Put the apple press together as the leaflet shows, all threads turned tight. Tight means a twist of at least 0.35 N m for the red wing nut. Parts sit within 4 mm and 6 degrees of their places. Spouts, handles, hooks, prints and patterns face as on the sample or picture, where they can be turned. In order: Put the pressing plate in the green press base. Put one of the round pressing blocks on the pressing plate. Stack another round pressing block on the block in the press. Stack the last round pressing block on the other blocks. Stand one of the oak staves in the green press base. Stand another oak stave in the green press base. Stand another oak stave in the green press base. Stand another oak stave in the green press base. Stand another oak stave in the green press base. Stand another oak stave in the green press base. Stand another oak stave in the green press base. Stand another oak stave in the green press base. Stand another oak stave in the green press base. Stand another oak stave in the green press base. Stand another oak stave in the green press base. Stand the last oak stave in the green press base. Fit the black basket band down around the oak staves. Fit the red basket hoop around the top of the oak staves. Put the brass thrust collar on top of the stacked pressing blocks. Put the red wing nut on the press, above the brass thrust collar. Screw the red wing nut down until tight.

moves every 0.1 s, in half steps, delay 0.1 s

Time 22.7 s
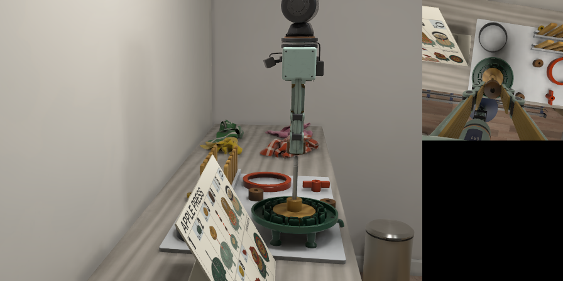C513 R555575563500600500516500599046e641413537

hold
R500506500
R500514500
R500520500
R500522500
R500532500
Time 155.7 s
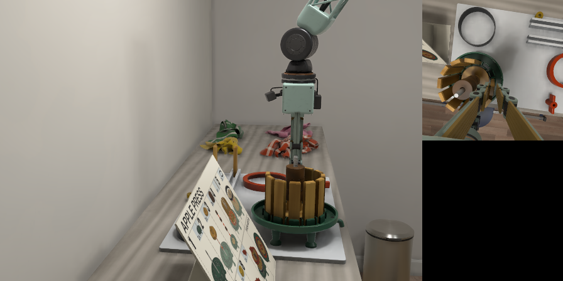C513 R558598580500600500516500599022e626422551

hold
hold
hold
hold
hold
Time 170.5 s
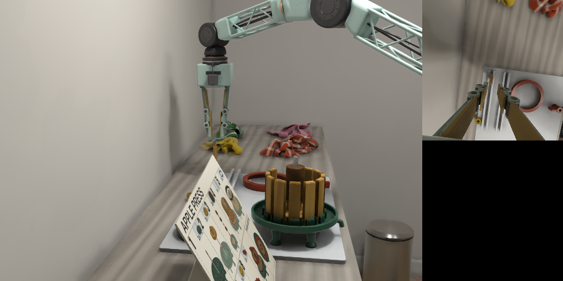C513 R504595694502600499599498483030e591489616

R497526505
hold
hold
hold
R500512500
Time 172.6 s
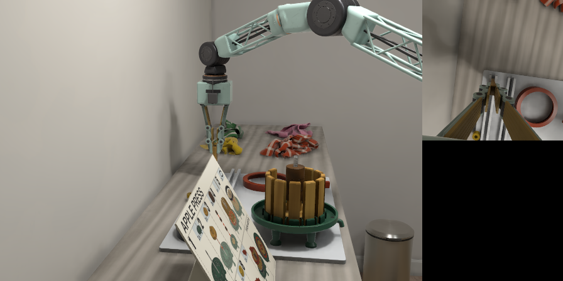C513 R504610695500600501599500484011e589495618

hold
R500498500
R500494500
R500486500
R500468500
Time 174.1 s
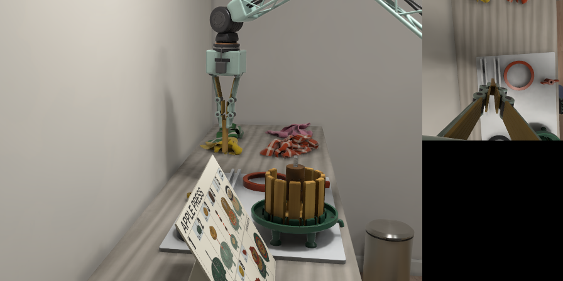C513 R514580670499600502592502462010e602458598

R538460399495528497500
R539462398496528495500
R539464398496530495500
R539464395496530498500
R539468398496530498500
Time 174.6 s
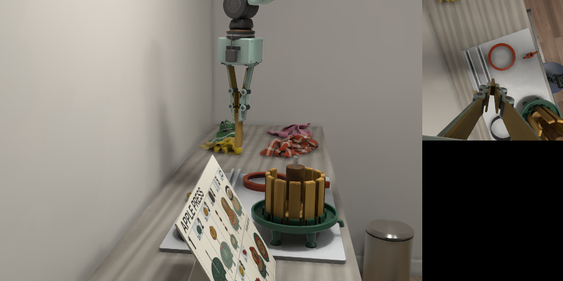C513 R524570644499600502579502439010e613439580

R541470397495530497500
R539472395495530497500
R541474394495530497500
R541476394497530497500
R541478394497528497500
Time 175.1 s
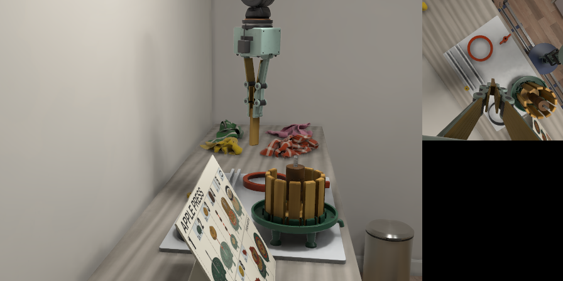C513 R534562617499600502560502420010e626425562

R540482392495528497500
R541490394495526497500
R539498395495524497500
R534510408496518498500
R527520424496510498500
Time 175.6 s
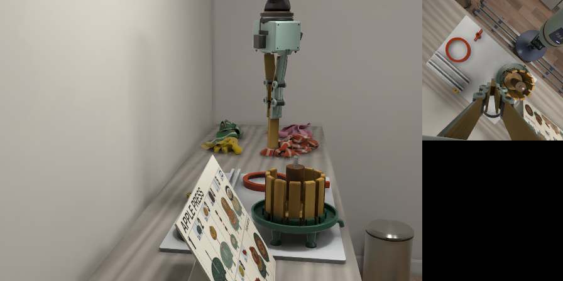C513 R545559590499600502539502408010e639415547

R516532454496504498500
R506534479
R500524497
hold
hold
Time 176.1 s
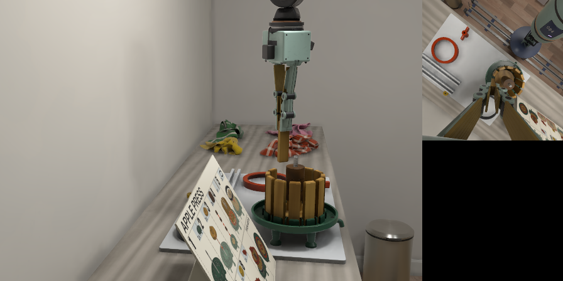C513 R549565579500600500535500406010e640414543

hold
hold
hold
R499516498
R499536498
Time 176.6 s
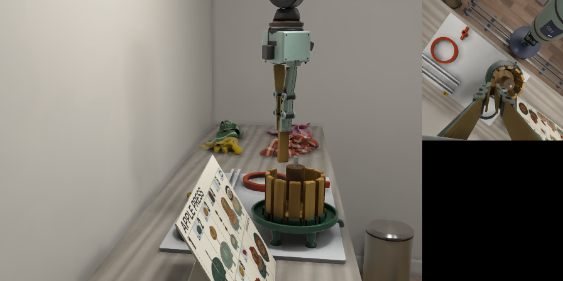C513 R549565579500600500535500406010e640414543

R497566500
R500582500
R500590500
R500584500
R500566500
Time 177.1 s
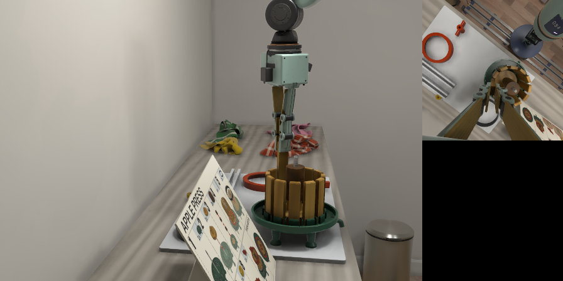C513 R549582579501600500535500406010e630419547

R500546500
R503534500
R500530500
R500524500
R500518500
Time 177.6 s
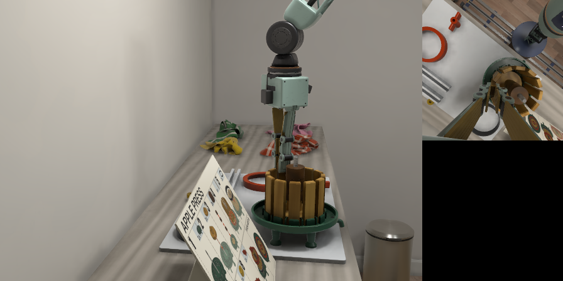C513 R549595579500600500535500406010e623423550

R500512500
R500510500
hold
hold
R500502500500500500512
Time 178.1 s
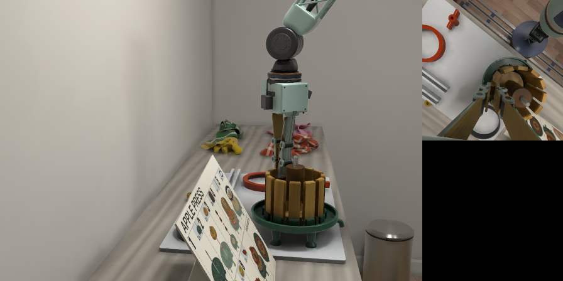C513 R549598579500600500535500406010e621424550

hold
hold
hold
hold
hold
hold
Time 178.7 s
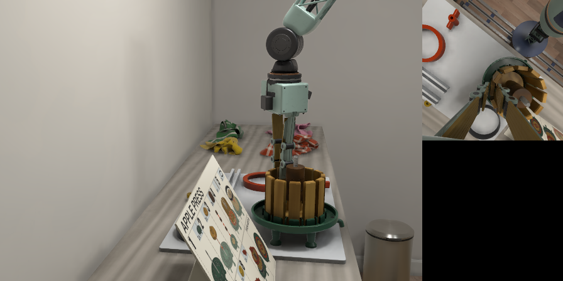C513 R549598579500600500535500406022e621424550

hold
R500484500
R500464500
R500434500
R500418500
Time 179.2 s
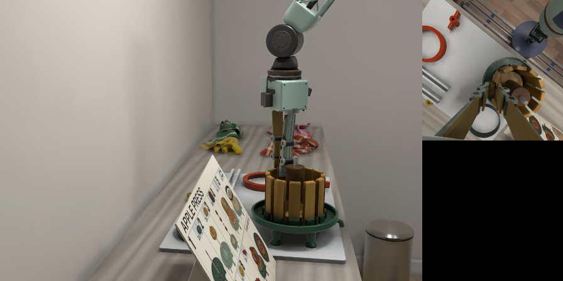C513 R549594579500600500535500406022e623423549

R500406500
R497408500
R486430496
R469458492499500498540
R446498486499500498540
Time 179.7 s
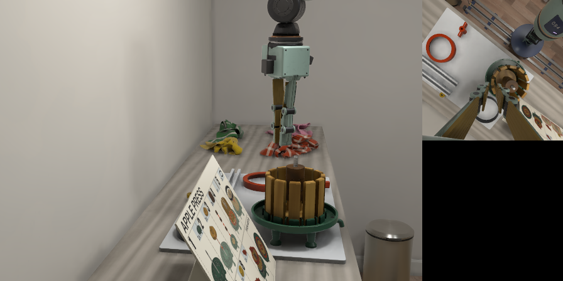C513 R548573579499600501535501406022e635416544

R428526480499500498540
R415550475499500498540
R411562473500500500540
R413570475500500503540
R415574475501500504540
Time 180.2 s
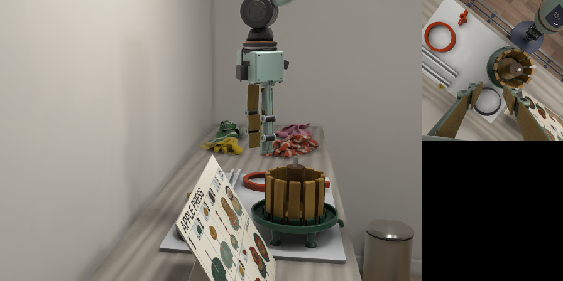C513 R530579574502600500535499406067e619424545

R421578478501500504540
R422582477500500503540
R427588479498500504540
R431592480500500506540
R438594482500500506538
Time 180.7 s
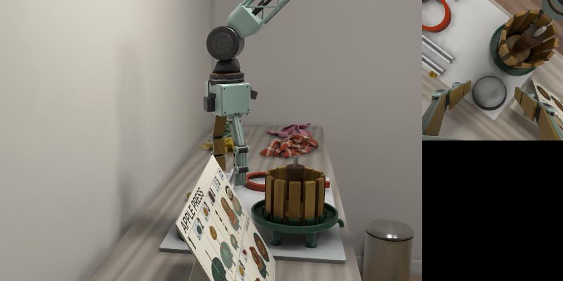C513 R510599568503600500535499406138e597440545

R444596484
R456596488
R471588491
R485568495
R494546500
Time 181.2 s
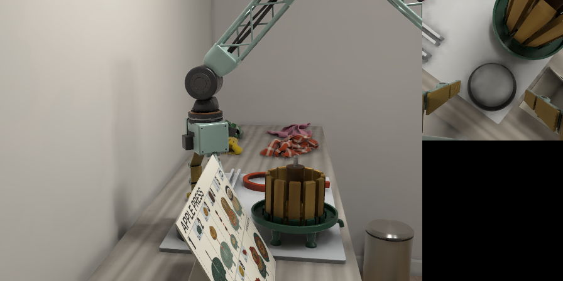C513 R498623564502600500535499406176e579456546

R498522501501500504500
hold
R502502499
hold
hold
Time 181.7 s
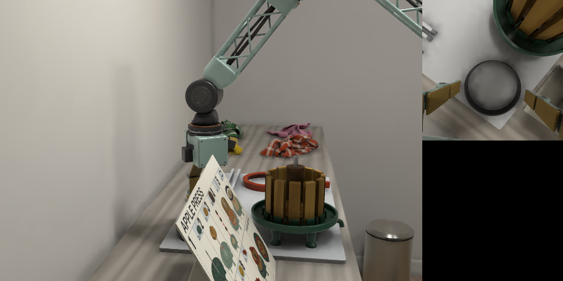C513 R497629564500600500535500406175e577459546

hold
R500514500
R498528501
R498536501
R500530500
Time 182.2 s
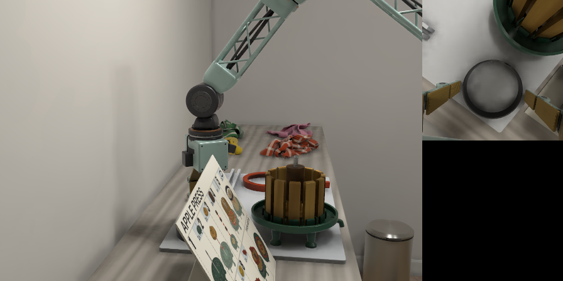C513 R497633564500600500535500406176e575461547

R502516499
hold
hold
hold
R498500501500500500484
hold
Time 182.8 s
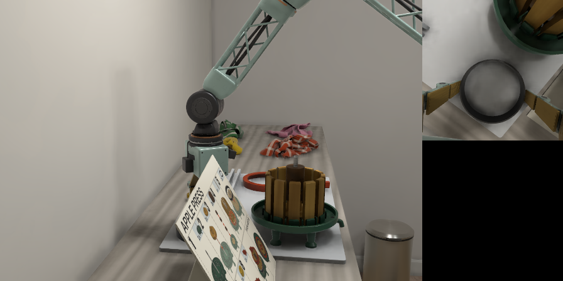C513 R497636564500600500535500406176e574463547

R500500500
hold
hold
hold
R500500500
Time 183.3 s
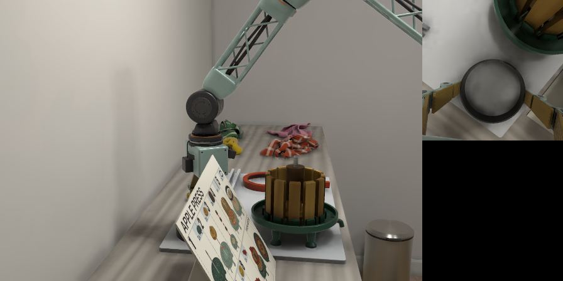C513 R497635564500600500535500406166e574463547

R500498500
R500492500
R500478500
R500458500
R500430500
R501406502
R508392503
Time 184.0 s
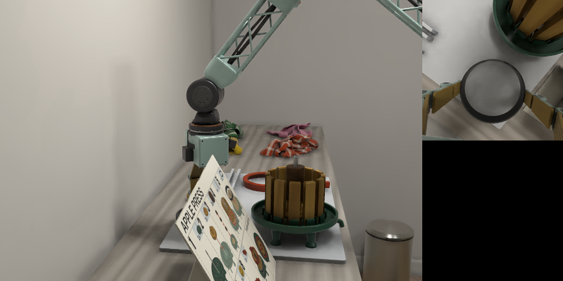C513 R497626564500600500535500406166e577458546

R516388507
R529390512
R539392514
R551398517
R562406518
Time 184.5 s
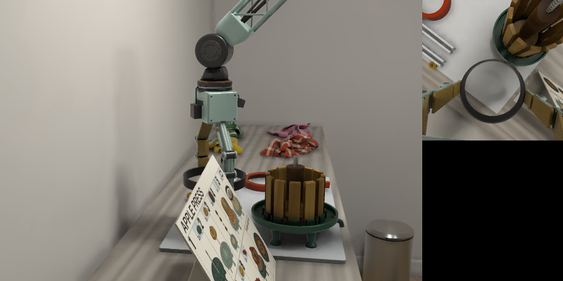C513 R503599567499600500535501406166e593443545

R575416517
R587424515
R594436509
R602450502
R607468493
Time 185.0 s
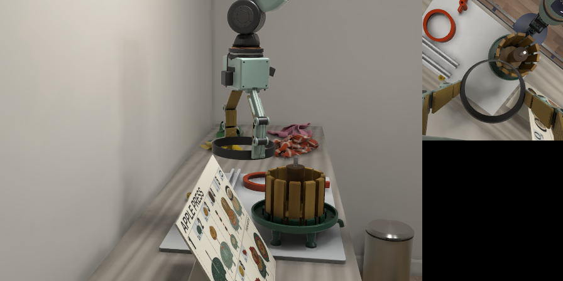C513 R524580570498600500535501406166e615427544

R612484483
R607508474
R599530468
R575552470
R551564477
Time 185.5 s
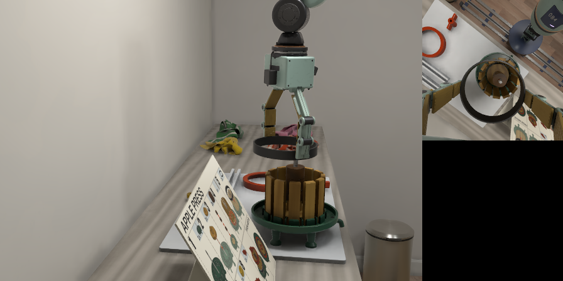C513 R550581565498600501535501406166e634416539

R525558489
R510542497
R502518499
hold
hold
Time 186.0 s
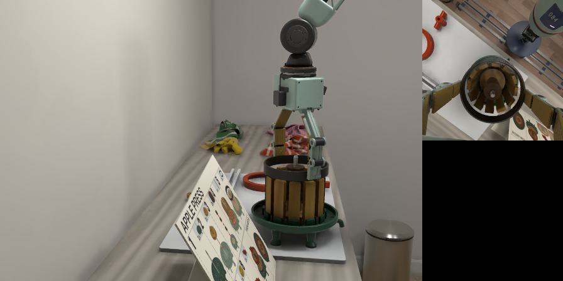C513 R555593563500600500535500406166e629419540

hold
R500506500
R500514500
R498520501
R500522500
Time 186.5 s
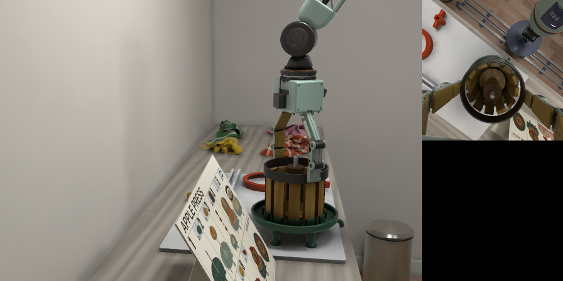C513 R555595562500600500535500406166e628419541

R501534502
R502548499
R500558500
R500558500
R500558500
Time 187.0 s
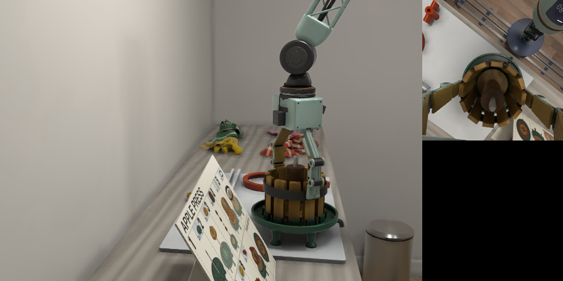C513 R555607563501600500535500406166e620424543

R500552500
R500538500
R500520500
R502510499
R500506500
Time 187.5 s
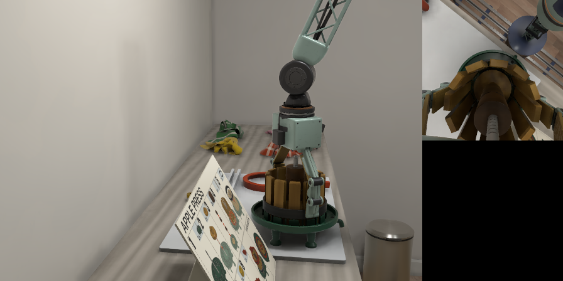C513 R555618563500600500535500406166e610430546

hold
hold
hold
hold
R500504500500500500510
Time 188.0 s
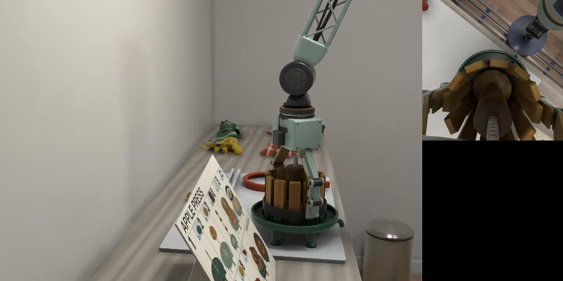C513 R555618563500600500534500406166e610430546

hold
hold
hold
hold
hold
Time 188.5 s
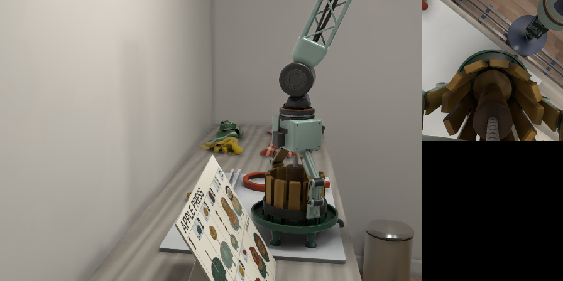C513 R555619563500600500535500406176e609431546

hold
hold
hold
hold
hold
R500484500
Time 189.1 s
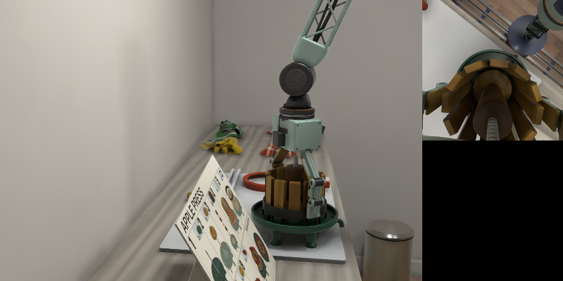C513 R555619563500600500535500406176e609430546

R500464500
R500436500
R500416500
R500396503
R501388507
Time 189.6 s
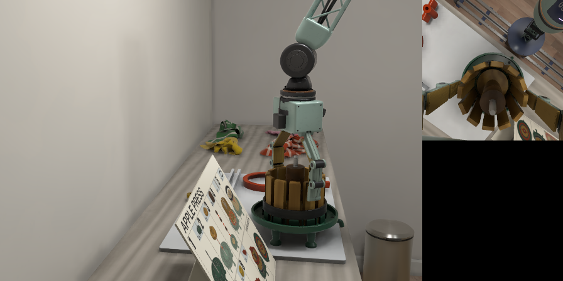C513 R555604563500600500535500406176e618424544

R499396527
R496408554
R495432583
R495454602
R491480613
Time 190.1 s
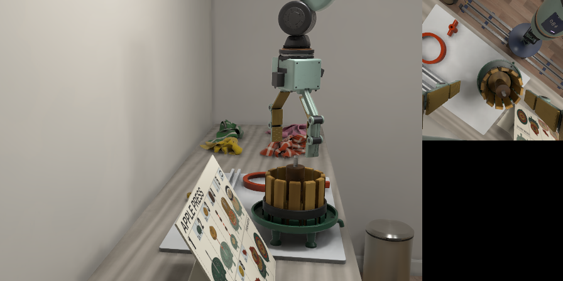C513 R554581575499600500535500406176e635416543

R492496617
R493508619
R493516619
R492524617
R492532617
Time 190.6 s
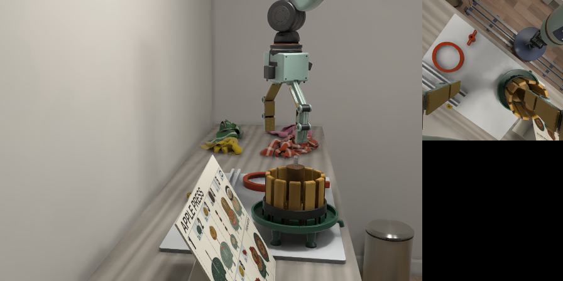C513 R552581604500600498535498406176e632421558

R495536615
R495542612
R494548610
R493552609
R493556606
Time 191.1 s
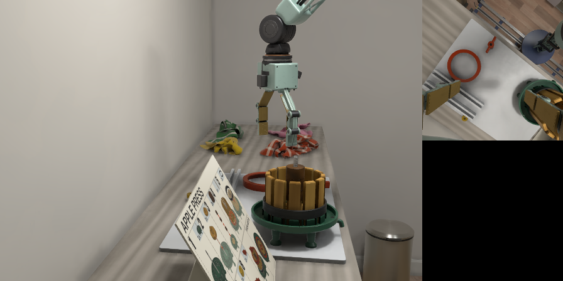C513 R551590632501600498535498406176e624431576

R496562603
R495570599
R495576593
R496584588
R497590576
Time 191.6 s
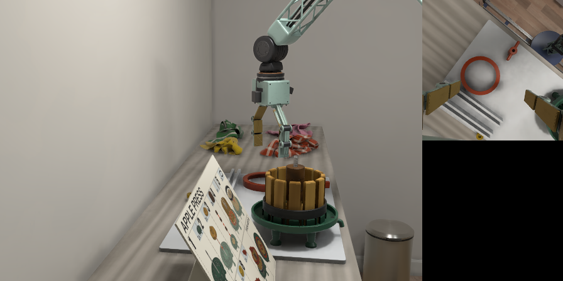C513 R549607657501600498535498406176e616445595

R498594559
R498592541
R500574524
R501550510
R501526502
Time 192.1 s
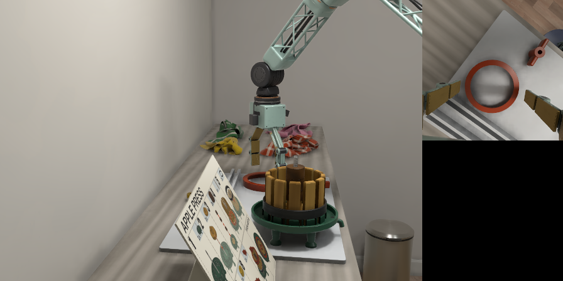C513 R549627668501600498535498406176e609461608

R500510500
hold
hold
R500514500
R500528500
